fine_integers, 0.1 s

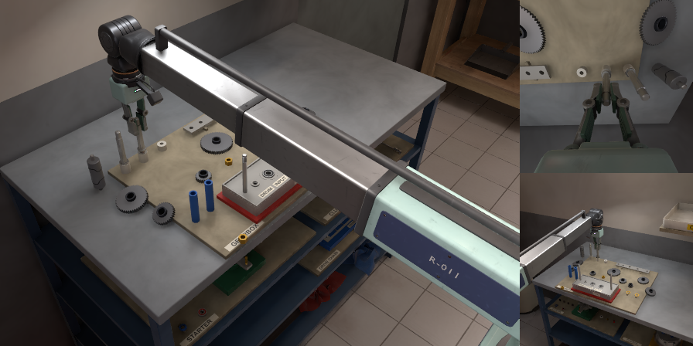R 989 19 116, 0 0 -100, -2 100 0, 14. Base. Camera 125 540 826, 50 -55 -66, -73 -68 1
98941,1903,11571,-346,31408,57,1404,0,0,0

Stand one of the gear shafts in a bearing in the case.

98141,1376,15643,-341,31399,54,720,-25,0,0
